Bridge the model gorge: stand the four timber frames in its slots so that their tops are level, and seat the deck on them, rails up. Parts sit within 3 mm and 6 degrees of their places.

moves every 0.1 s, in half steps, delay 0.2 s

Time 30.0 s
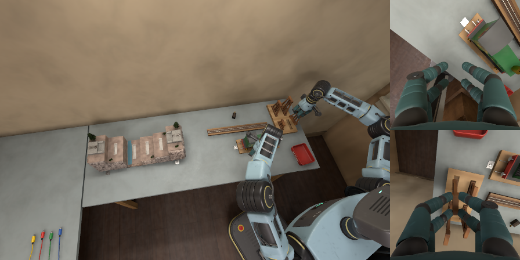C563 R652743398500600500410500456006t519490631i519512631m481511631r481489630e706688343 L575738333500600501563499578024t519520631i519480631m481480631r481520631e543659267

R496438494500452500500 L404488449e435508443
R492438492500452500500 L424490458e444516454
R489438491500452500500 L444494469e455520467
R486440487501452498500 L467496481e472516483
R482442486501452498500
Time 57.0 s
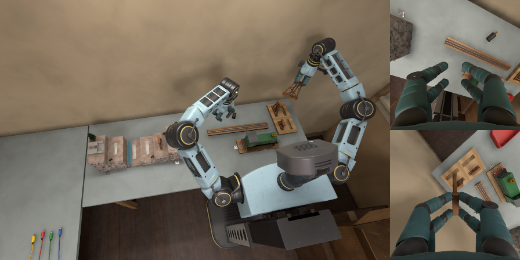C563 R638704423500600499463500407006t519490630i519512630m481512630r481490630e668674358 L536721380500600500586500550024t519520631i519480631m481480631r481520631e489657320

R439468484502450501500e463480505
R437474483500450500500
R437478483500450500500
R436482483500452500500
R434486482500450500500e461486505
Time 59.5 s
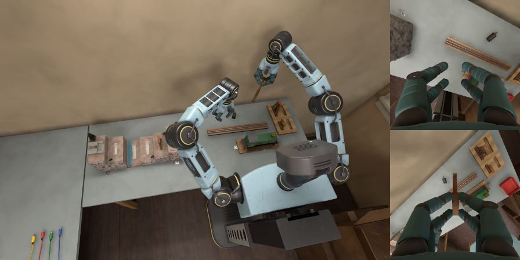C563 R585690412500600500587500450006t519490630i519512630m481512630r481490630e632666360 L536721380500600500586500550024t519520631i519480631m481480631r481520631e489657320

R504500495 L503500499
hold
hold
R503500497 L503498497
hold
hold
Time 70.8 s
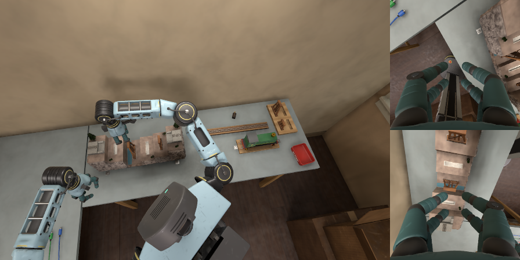C563 R416714347500600500525500403024t519480631i519520631m481520631r481480631e492672353 L387720288500600500534500594024t519520631i519480631m481480631r481520631e393659212

R512514492500546500500
R509522495500548500500
R505526498500548500500
R503528497500548500500
R503528497500546500500
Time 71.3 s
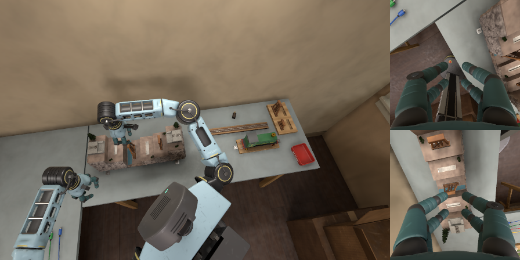C563 R418716346500600500487500401024t519480631i519520631m481520631r481480631e494671353 L387720288500600500534501594024t519520631i519480631m481480631r481520631e394659212

R503520499500534500500
hold
hold
hold
hold
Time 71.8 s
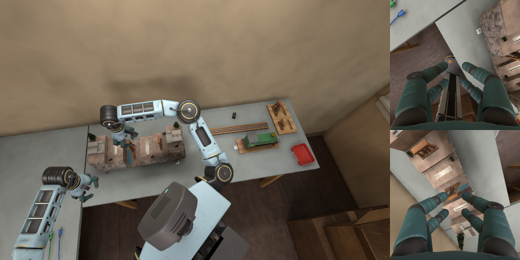C563 R418720346500600500466500406024t519480631i519520631m481520631r481480631e494672354 L387720288500600500534500594024t519520631i519480631m481480631r481520631e394659212

B500499498
B501495493
B501489484
B502482473
B502475463
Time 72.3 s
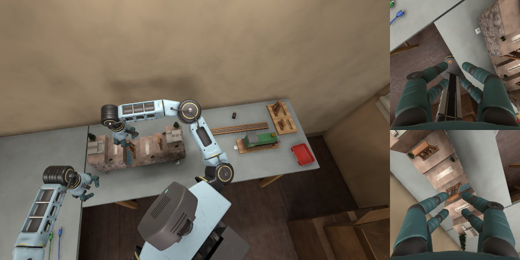C563 R422720350500600500463500407024t519480631i519520631m481520631r481480631e498672356 L389720293500600500537500593024t519520631i519480631m481480631r481520631e394659215

B502469455
B502463447
R505498498 B503459439
B503454433
B503450427
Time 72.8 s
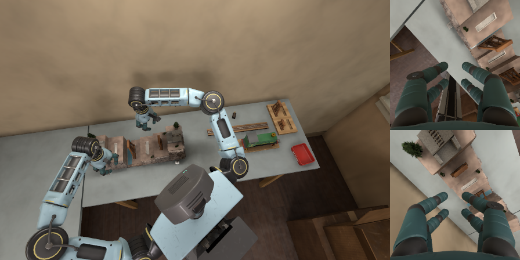C563 R450720374500600500449500414024t519480631i519520631m481520631r481480631e527672367 L409720322500600500552500586024t519520631i519480631m481480631r481520631e401659247

B502447422
B502445418
B502443416
B503442415
B502441415
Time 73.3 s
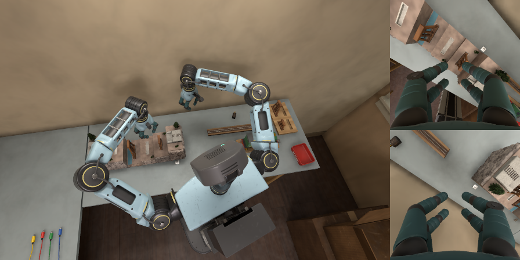C563 R514720405500600500425500434024t519480631i519520631m481520631r481480631e579672375 L459720369500600500575501566024t519520631i519480631m481480631r481520631e424659294

B502442415
B502443417
B503446420
B503449424
B502453429
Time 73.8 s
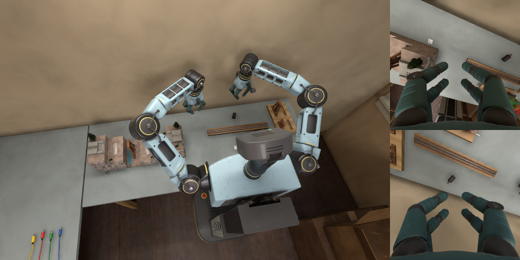C563 R581720415500600500409500459024t519480631i519520631m481520631r481480631e634672368 L517720397499600500591501541024t519520631i519480631m481480631r481520631e463659336

B502456436
B502461443
B503466451
B502472459
B502478468
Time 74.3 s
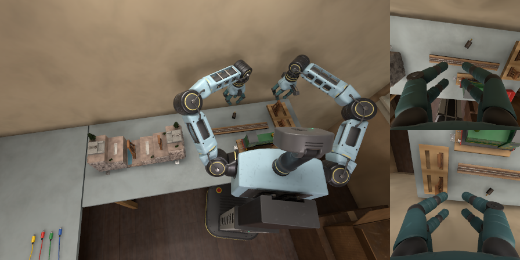C563 R625720411500600500403500477024t519480631i519520631m481520631r481480631e673672351 L560720405499600500598501522024t519520631i519480631m481480631r481520631e498659359

B501485478
B501492488
hold
hold
hold
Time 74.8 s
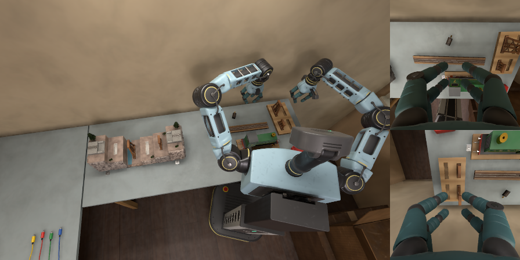C563 R641720407500600500401500484024t519480631i519520631m481520631r481480631e684672344 L575720406499600500599501515024t519520631i519480631m481480631r481520631e511659364

hold
hold
R494518513 L502526495
R484540532 L500556496
R471566557500498500500 L498588495e493538525
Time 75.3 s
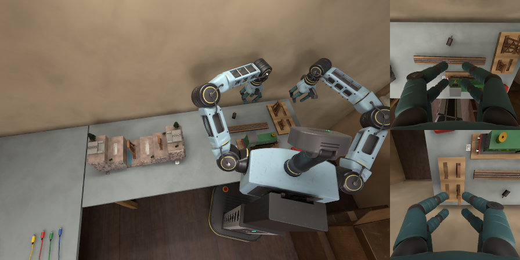C563 R640720408500600500401500484024t519480631i519520631m481520631r481480631e683672345 L574721406499600500599501515024t519520631i519480631m481480631r481520631e511659364

R465582570 L497598497e492546529
R466592568 L498588495501498498500
R473592556502498501500 L501568494
R483578534 L501538494
R492560514
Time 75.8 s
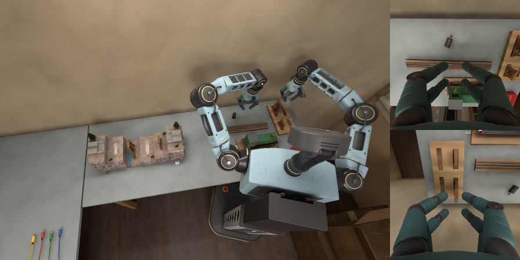C563 R634737421500600499401500483024t519480631i519520631m481520631r481480631e672681354 L574738406500600500599500516024t519520631i519480631m481480631r481520631e509666369

R499536502
L502500496
hold
hold
R499500497
